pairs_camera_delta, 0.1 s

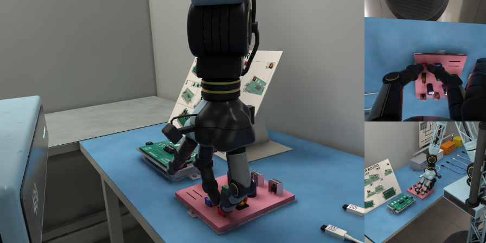R 66 129 532, 4 95 31, -49 -25 83, 6, tips 0 -16 176, 30 122 159, 0 13 178, -30 122 159. Camera 1098, -7 -96 -27

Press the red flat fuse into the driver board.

position x=+0 y=+2 z=+1 rotation rx=+0.0 ry=+0.1 rz=-0.1 grip=+1 thumb thumb_x=+0 thumb_y=+0 thumb_z=+0 index index_x=+0 index_y=+3 index_z=-3 middle middle_x=+0 middle_y=+1 middle_z=+0 ring ring_x=+0 ring_y=+3 ring_z=-3
